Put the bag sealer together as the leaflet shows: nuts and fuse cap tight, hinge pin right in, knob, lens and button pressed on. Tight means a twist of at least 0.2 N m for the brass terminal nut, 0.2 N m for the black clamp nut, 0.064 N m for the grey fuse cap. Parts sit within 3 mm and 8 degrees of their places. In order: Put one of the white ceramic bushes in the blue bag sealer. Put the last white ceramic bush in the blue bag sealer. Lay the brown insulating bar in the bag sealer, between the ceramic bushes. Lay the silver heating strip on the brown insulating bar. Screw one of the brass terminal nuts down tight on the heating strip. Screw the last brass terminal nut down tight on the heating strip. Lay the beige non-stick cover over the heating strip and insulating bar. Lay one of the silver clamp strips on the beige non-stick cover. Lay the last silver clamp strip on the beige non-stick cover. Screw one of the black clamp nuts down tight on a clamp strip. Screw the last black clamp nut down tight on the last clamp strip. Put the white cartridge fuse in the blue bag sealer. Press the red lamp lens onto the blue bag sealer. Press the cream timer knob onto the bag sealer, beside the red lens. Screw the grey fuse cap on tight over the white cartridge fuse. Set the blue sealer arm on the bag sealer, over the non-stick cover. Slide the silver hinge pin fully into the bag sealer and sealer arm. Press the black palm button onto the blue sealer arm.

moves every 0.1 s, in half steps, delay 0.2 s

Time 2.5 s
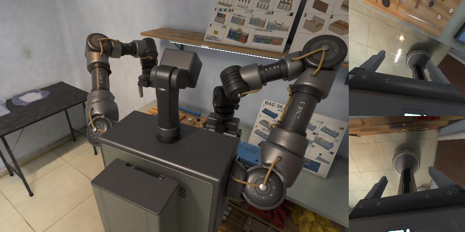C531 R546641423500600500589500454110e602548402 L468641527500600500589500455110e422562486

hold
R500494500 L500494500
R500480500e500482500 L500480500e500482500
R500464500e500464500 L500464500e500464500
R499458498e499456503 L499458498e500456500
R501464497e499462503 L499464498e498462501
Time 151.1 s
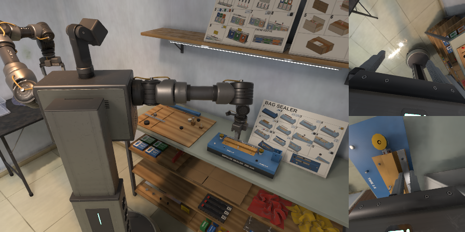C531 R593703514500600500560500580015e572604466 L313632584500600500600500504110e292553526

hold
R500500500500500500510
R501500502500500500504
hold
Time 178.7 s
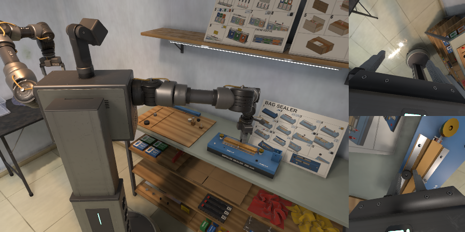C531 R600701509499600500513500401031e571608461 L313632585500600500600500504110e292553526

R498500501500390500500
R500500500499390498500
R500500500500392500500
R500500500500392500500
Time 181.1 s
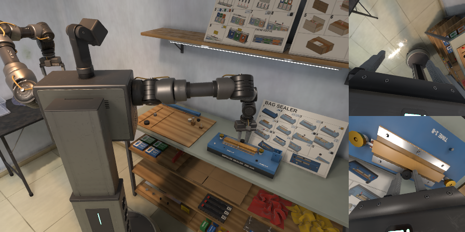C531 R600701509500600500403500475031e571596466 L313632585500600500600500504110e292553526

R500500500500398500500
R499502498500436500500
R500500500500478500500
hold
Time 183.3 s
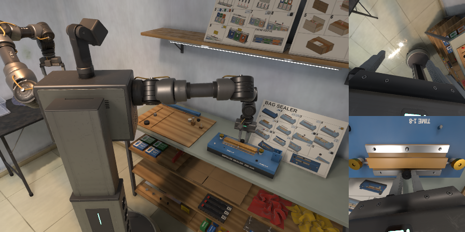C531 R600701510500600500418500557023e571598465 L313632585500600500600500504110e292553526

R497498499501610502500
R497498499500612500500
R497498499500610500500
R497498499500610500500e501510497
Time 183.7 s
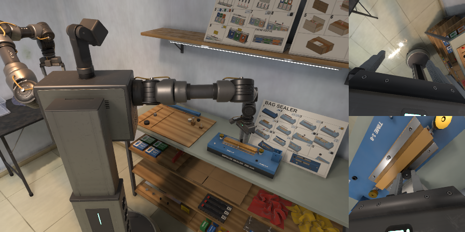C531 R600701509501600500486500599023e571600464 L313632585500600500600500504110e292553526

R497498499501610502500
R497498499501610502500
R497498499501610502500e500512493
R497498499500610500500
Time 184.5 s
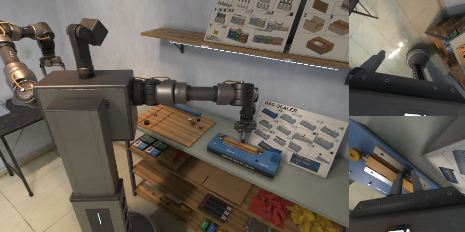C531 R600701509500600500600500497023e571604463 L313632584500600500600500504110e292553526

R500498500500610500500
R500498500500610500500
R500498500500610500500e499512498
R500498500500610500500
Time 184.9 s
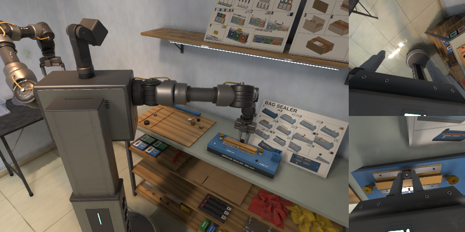C531 R600701509500600499566500425023e571605463 L313632585500600500600500504110e292553526

R500498500500610500500
R500496500502602499500
R500496500502564499500
R500496500500524500500
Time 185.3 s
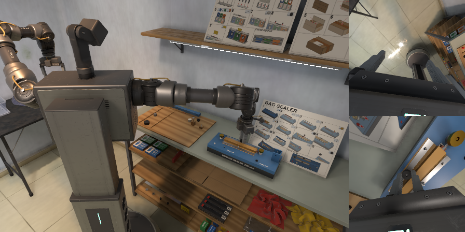C531 R600701509500600500503500400023e571607462 L313632585500600500600500504110e292553526

hold
hold
R500496500500500500510
R500496500500500500507
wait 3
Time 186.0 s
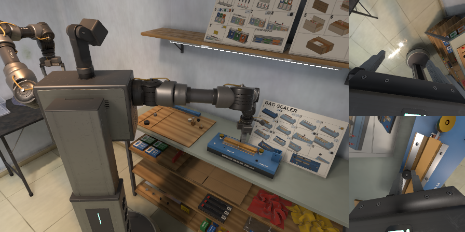C531 R600701509499600500492500400023e571607462 L313632585500600500600500504110e292553526

hold
R499500498
hold
R499502498500492500500
R500500500500454500500e500502500
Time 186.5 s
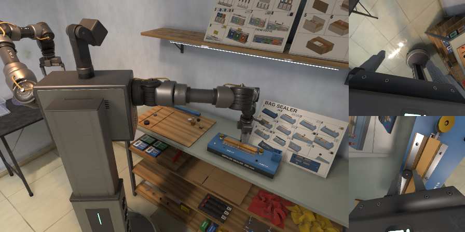C531 R600700509500600500492500400030e571607462 L313632585500600500600500504110e292553526

R500500500500414500500
R500500500500394500500
R500500500500390500500
R500500500500390500500
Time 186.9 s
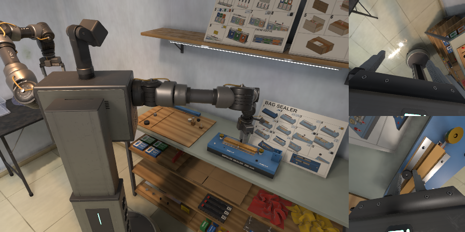C531 R600701509500600500534500406030e571607462 L313632585500600500600500504110e293553526

R500500500500388500500e499496498 Le498500501
R500498500500390500500
R500498500500390500500
R499500498500392500500
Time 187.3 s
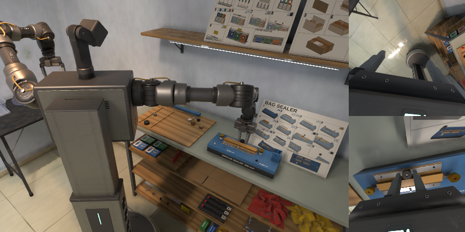C531 R600701509500600500596500471030e571605463 L313632585500600500600500504110e292553526

R500500500500390500500
R500500500500390500500e501496502
R498500501500390500500
R500500500502390499500
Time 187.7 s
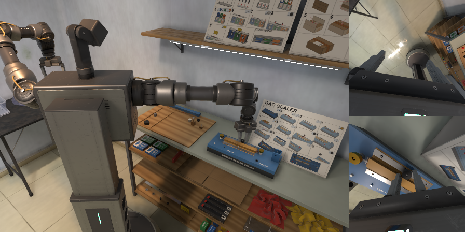C531 R600701509500600499591500541030e571603463 L313632585500600500600500504110e292553526

R499500498500388500500
R500498500500390500500
R500498500500390500500e501496497
R500500500500390500500
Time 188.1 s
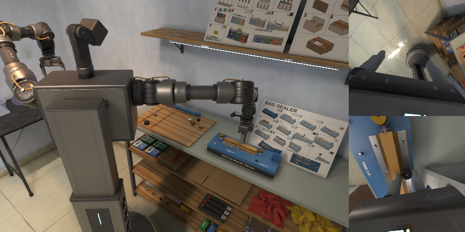C531 R600701509500600500532500595030e571601464 L313632584500600500600500504110e292553526

R500500500500390500500
R499500498500390500500
R498500501500390500500
R500500500502390499500
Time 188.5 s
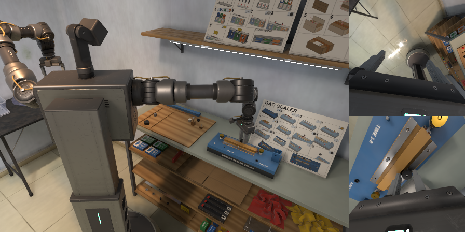C531 R600701509500600500444500583030e571599465 L313632585500600500600500504110e292553526

R500500500502388499500e499496503
R500498500500390500500
R500498500500390500500
R500500500500390500500
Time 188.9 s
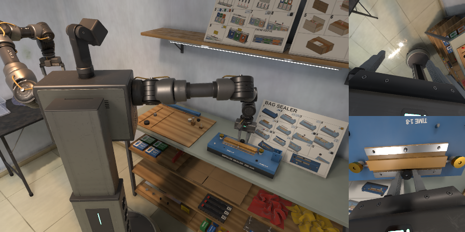C531 R600701509500600500403500525030e571598466 L313632585500600500600500504110e292553526

R500500500500390500500
R500500500500392500500e500496504
R500500500500398500500
R500500500500436500500
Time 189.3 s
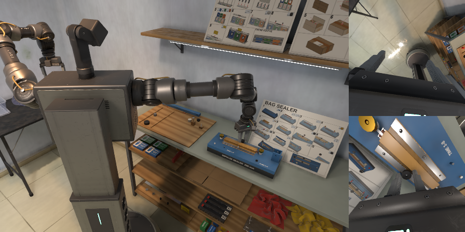C531 R600701509500600500416500446030e571596467 L313632585500600500600500504110e292553526

R499500498500476500500
hold
hold
R500500500500500500488
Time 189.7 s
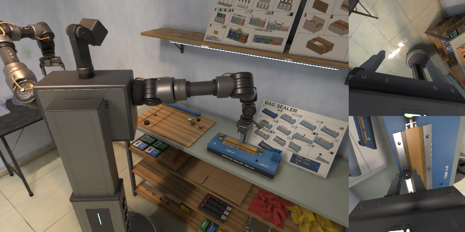C531 R600701509500600500442500418030e571595467 L313632585500600500600500504110e292553526

hold
hold
hold
hold
hold
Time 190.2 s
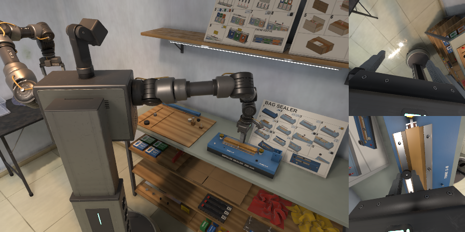C531 R600701509500600500443500418025e571595467 L313632585500600500600500504110e292553526

R499498498500508500493
R499498498500546500504
R499498498500586500500
R499498498500606500500e500510493
R499498498500610500500
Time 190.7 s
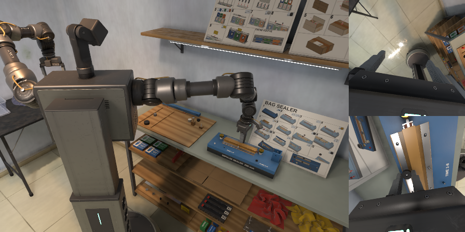C531 R600701509500600500419500441025e571596467 L313632585500600500600500504110e292553526

R499498498500610500500
R499498498500610500500
R499498498500610500500e500510493
R499498498500610500500
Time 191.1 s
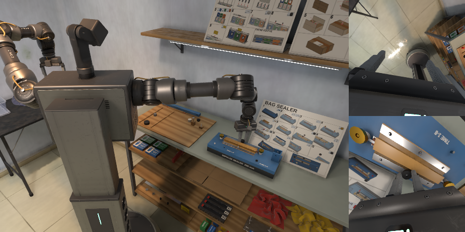C531 R600701509500600500402500519025e571597466 L313632585500600500600500504110e292553526

R497498499501610502500
R497498499501610502500
R497498499500610500500e501512497
R499498498498610501500
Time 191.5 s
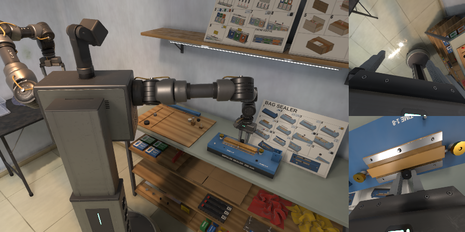C531 R600701509500600501447500585025e571599465 L313632585500600500600500504110e292553526

R500498500500610500500
R500498500500610500500
R499498498500610500504e500510496
R499498498500610500500
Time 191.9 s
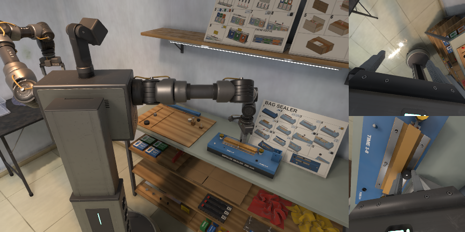C531 R600701509500600500516500599024e571601464 L313632585500600500600500504110e292553526

R499498498500610500500
R499498498500612500500
R499498498500610500500e501510495
R499498498500608500500
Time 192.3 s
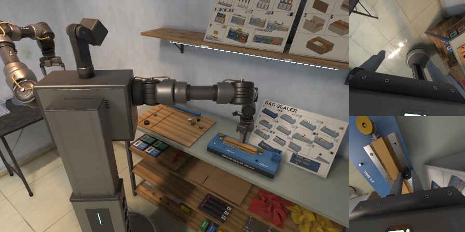C531 R600701509500600500583500556023e571603463 L313632585500600500600500504110e292553526

R499498498501612502500
R499498498501610502500
R499498498500610500500e500514496
R499498498500610500500
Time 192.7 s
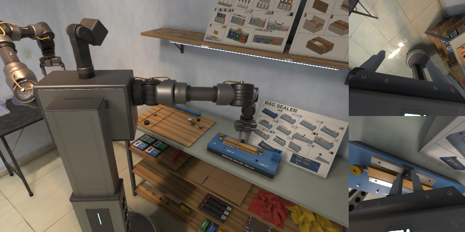C531 R600701509500600500597500477023e571604463 L313632585500600500600500504110e292553526

R499498498500612500500
R499498498500610500500
R499498498500610500500
R499496498500602500500e501510497
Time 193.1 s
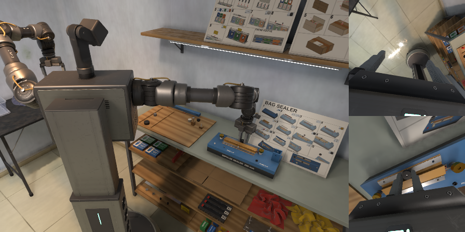C531 R600701509500600500550500413023e571606462 L313632585500600500600500504110e292553526

R499496498500566500500
hold
hold
R499496498500500500500
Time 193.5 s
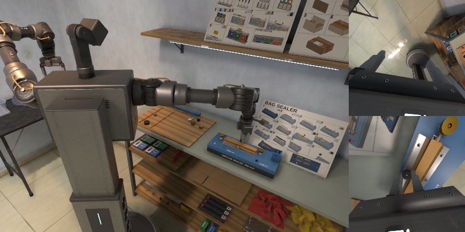C531 R600701509500600500493500400023e571608462 L313632585500600500600500504110e292553526

hold
R499496498500500500510
R499496498500500500508
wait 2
R498500501
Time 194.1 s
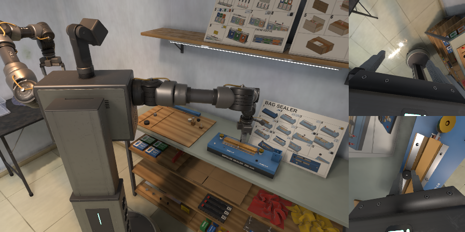C531 R600701509500600500492500400031e571608461 L313632585500600500600500504110e292553526

hold
R499502503500492500500
R500500500500454500500
R500500500500416500500
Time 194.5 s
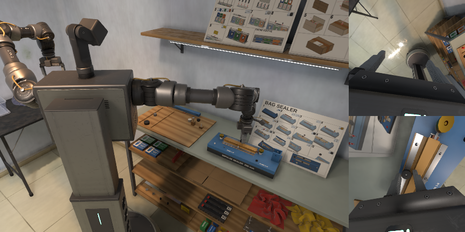C531 R600701509500600500493500400031e571608462 L313632585500600500600500504110e292553526

R500498500500398500500e501498502
R500500500500394500500
R500500500500392500500
R500500500500392500500
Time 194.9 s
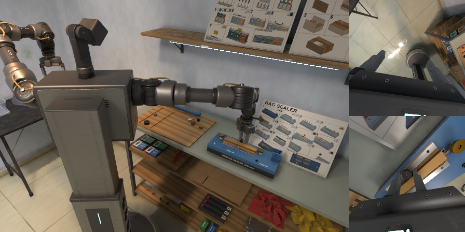C531 R600701509500600500551500414031e571607462 L313632585500600500600500504110e292553526

R500500500500394500500
R500498500500394500500
R500498500500394500500e501496502
R500500500500394500500
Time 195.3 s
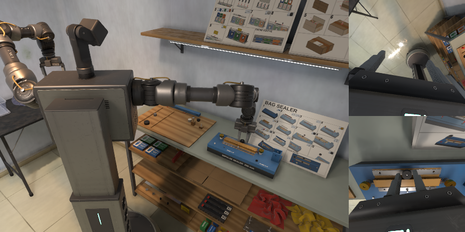C531 R600701509500600500597500477031e571604463 L313632585500600500600500504110e292553526

R500500500500394500500
R499500498500394500500
R500500500500394500500
R500500500502394499500e500494500
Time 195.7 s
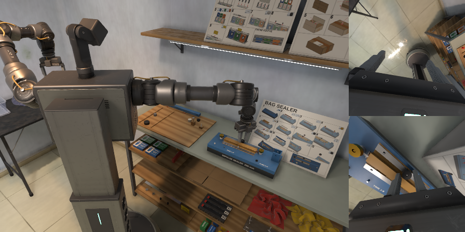C531 R600701509500600500585500553031e571602464 L313632585500600500600500504110e292553526

R500500500502394499500
R500498500500394500500
R499500498499392498500
R500500500500392500500e500496500
